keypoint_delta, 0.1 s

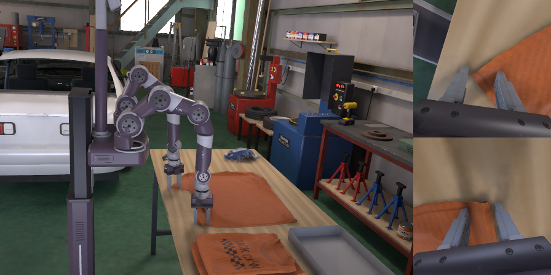R 36 821 1550, 5 100 1, -100 5 -3, 44. L -118 821 1933, 4 100 2, 88 -5 48, 46. Base. Camera 1654, 2 27 96, 100 -7 0

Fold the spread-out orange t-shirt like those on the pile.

R499503499496500501505499501 L500503499 B500500500
